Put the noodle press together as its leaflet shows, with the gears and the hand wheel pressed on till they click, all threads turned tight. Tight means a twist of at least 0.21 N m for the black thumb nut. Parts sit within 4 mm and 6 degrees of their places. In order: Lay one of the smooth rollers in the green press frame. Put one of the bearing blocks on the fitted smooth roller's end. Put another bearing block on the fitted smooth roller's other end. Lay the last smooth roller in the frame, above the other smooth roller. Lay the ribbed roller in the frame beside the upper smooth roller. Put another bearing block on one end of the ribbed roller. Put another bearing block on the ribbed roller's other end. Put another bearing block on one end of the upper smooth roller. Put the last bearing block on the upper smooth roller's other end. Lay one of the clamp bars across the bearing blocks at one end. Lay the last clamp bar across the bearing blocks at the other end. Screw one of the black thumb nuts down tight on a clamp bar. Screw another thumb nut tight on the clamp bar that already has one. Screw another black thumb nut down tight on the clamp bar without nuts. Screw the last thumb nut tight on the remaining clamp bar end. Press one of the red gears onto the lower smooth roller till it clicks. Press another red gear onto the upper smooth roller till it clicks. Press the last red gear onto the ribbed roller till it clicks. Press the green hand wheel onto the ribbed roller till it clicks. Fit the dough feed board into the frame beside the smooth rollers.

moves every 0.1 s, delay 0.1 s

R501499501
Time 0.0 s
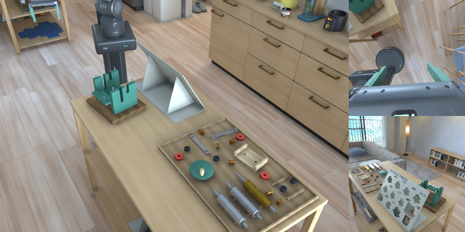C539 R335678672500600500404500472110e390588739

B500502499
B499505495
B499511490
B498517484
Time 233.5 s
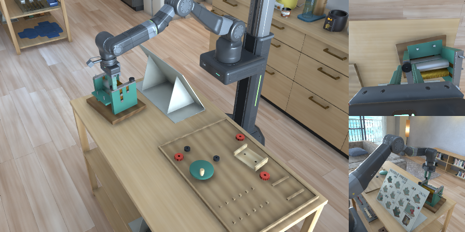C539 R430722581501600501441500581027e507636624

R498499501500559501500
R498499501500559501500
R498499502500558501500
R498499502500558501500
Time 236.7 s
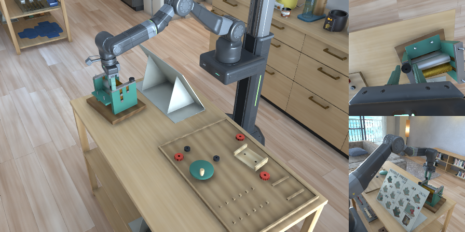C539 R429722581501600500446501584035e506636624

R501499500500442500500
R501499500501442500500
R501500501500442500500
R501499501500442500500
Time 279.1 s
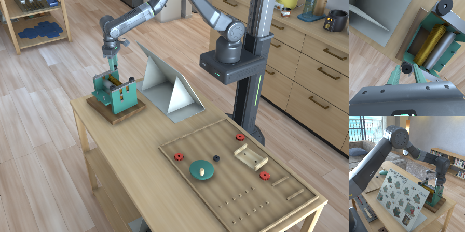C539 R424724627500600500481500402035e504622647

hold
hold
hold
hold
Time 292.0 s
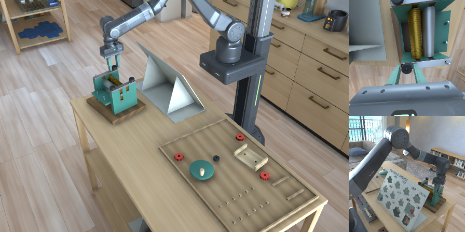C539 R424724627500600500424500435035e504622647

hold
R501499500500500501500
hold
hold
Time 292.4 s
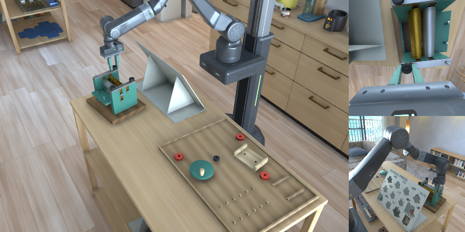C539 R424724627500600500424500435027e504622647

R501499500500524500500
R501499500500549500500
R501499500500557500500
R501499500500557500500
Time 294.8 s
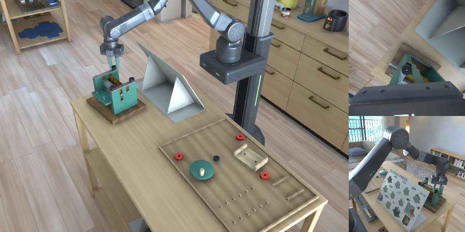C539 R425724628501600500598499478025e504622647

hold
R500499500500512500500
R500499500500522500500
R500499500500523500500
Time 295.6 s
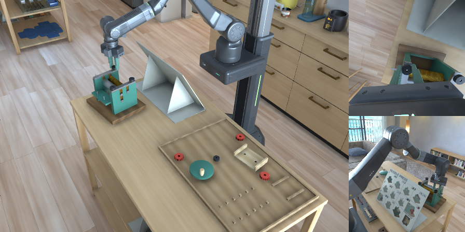C539 R425724627501600500586499448025e504622647

R501499500500500500500
hold
hold
hold
R501499501500500500511
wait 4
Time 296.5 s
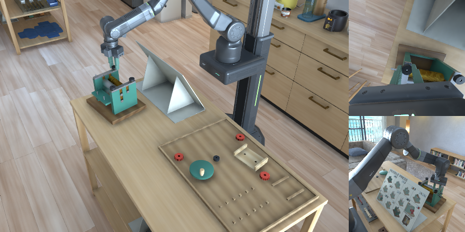C539 R425724627501600500586499448031e504622647

R501499500
hold
hold
R501488499500501501500
R503477495
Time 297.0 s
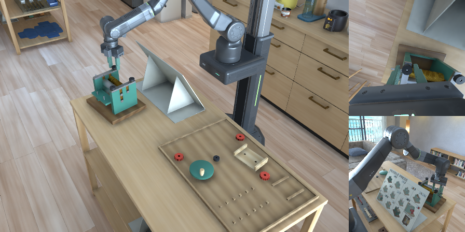C539 R425724627501600500585499448036e504622647

R512472483500495500500
R521475470500488500500
R529484458500484500500
R534495452500482500507
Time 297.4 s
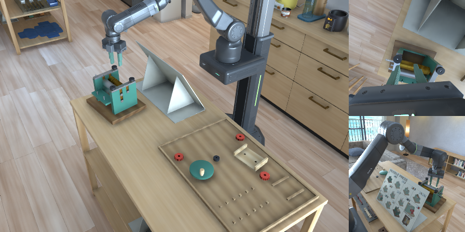C539 R431713618500600500591500458036e510617645

R536503450500480500500
R537507451500479500500
R538509452499478500500
R540510452499477500500
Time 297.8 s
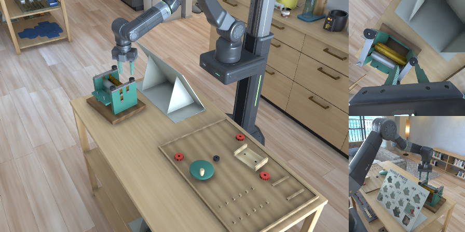C539 R446715596500600501599500487043e519615636

R541510453500476500500
R541511455500475499500
R542511456499474499500
R543511457499474500500
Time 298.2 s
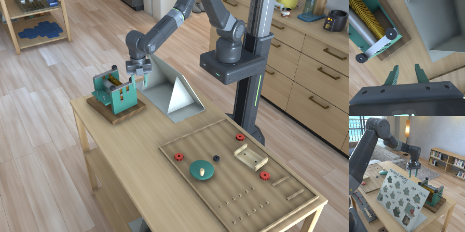C539 R464720576500600500597500524043e527616626

R544512458500473500500
R544513458500472500500
R544513459499472500500
R545512460499472499500
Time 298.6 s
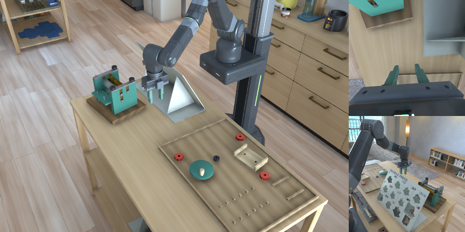C539 R483726557500600500579500562043e536618616

R545513461500471499500
R546513461500471500500
R546514461499471500500
R546513462499470500500
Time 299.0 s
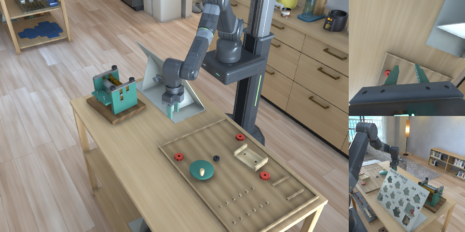C539 R503732539500600501545499590043e546623606

R546514463499470500500
R547514463499470499500
R547514464500470499500
R546514465500470500500
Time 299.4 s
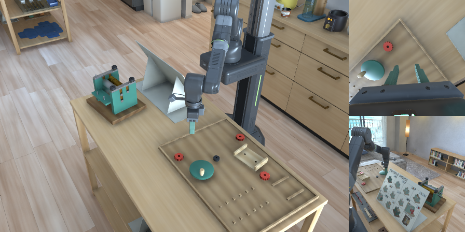C539 R521738524500600500506500600043e556631596

R544514466499471500500
R540514469499474500500
R532512476499480500500
R523510483500485499500
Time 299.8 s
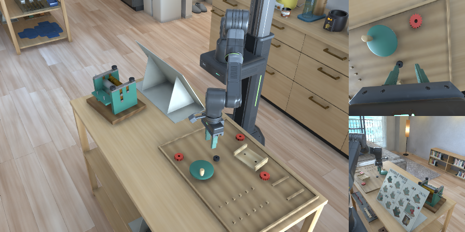C539 R540744509500600500463500593043e566642587

R513508491500491499500
R506507496499496500500
R502503500
R501501501500500500500
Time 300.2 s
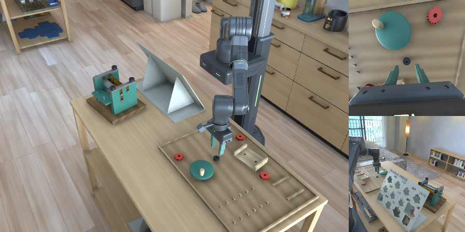C539 R547749504500600500449500586043e570649584

hold
R500499501
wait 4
R499498502
hold
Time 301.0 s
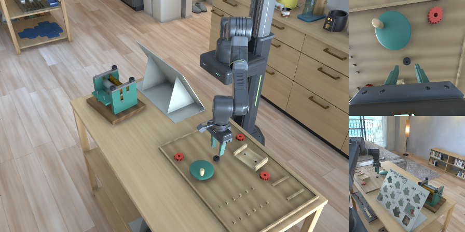C539 R547749504500600500449500586043e570649584

hold
hold
R501510502500499500500
R501521502
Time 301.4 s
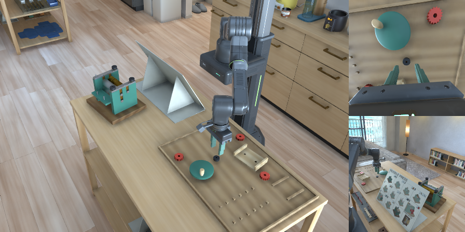C539 R547749504500600500449500586043e569649584

R501526501499499500500
R501523501
R501518502
R500511501
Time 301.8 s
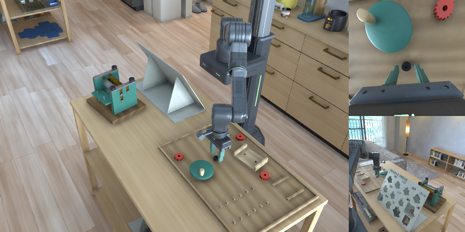C539 R547760504501600500448500585043e569654581

R500504501
hold
hold
R500499501500500500470
hold
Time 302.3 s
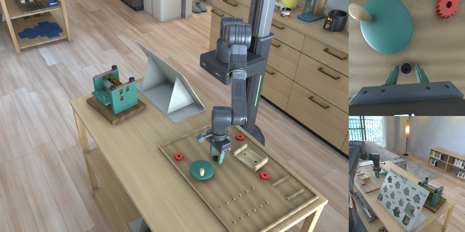C539 R547762504501600500448501585043e569656581

hold
hold
hold
hold
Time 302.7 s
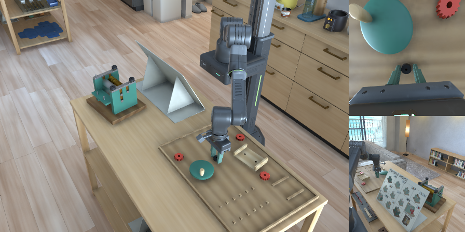C539 R547763504501600500448500585033e569656581

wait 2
R496490505500498501500
R488481510500495501500
R475475518500491500500
R464474526500487500500
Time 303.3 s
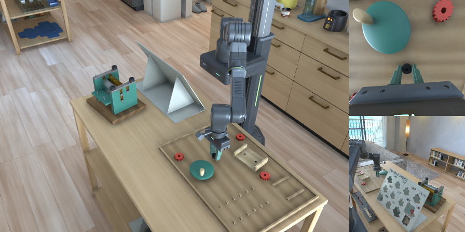C539 R545759506500600500445500583025e568652582

R458472530500484500500
R456472532500483500500
R454473533501483500500
R453473534501483500500
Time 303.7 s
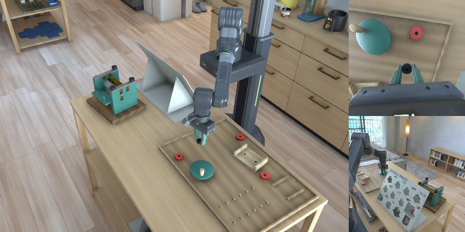C539 R530749516500600499430501571025e559639590

R453474534500482500500
R453475535500482501500
R452477535500483501500
R452478535500483501500
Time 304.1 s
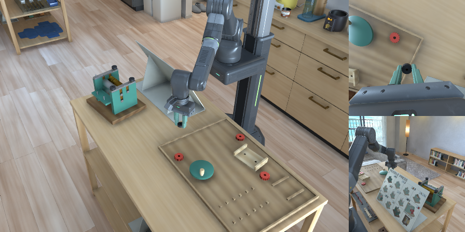C539 R509738530501600499413501550025e548629600

R452479536501483500500
R452480537501482500500
R452481537500482500500
R452482537500483501500
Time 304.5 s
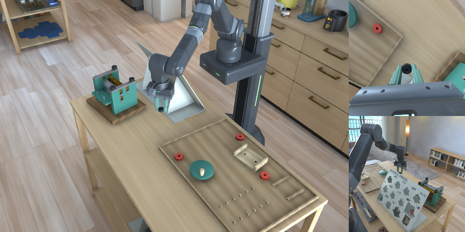C539 R488729545500600500403501526025e537624609

R451484537500483501500
R451485538500483500500
R451486538500483500500
R451487539500483501500
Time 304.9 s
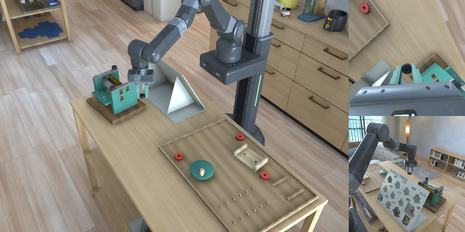C539 R463721563501600499400501496025e527622618

R452488539500483501500
R452490539500483501500
R451492539501484500500
R451492539501484500500
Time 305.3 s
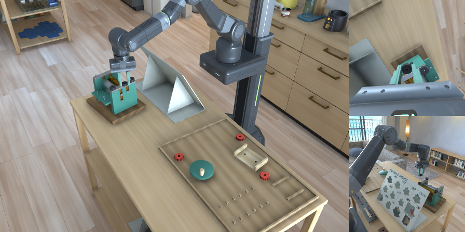C539 R442716579500600499404500471025e516625626

R452494539500484501500
R453495539500484501500
R455498537500484500500
R459501534500486500500
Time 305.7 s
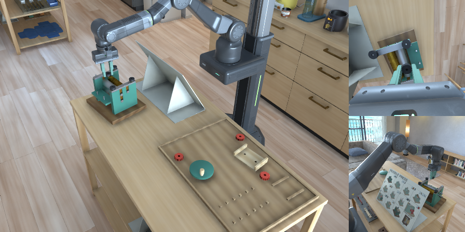C539 R420713596500600500414500448025e503633632

R468505527500489501500
R478507519500492501500
R488509511
R496509504500499500500
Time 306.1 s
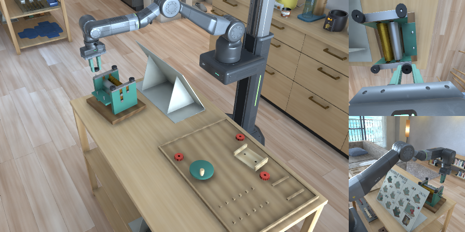C539 R405715608500600500425500434025e493644637

R500504501
hold
hold
hold
